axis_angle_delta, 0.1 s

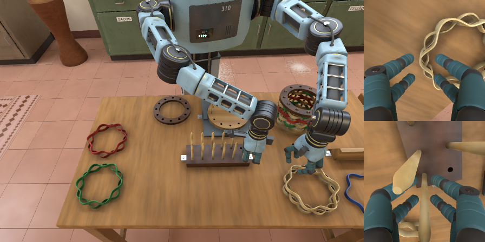R 535 25 55, 0 0 -100, -91 41 0, 19, tips 19 -18 131, 19 18 131, -19 17 131, -19 -17 131. L 612 165 77, 0 0 -100, 95 32 0, 31, tips 19 24 131, 19 -23 131, -19 -23 131, -19 23 131. Base. Camera 894 -263 742, -64 9 -76, 20 98 -5

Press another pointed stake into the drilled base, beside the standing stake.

right position: 0.0 0.0 -0.1; rotation: 0.39 -0.90 -0.20 0.1; gripper: 1.3; thumb: 0.0 0.5 0.0; index: 0.0 -0.5 0.0; middle: 0.0 -0.4 0.0; ring: 0.0 0.4 0.0
left position: 0.0 0.0 0.0; gripper: 3.1; thumb: 0.0 0.0 0.0; index: 0.0 0.0 0.0; middle: 0.0 0.0 0.0; ring: 0.0 0.0 0.0
base: 0.0 0.0 0.0
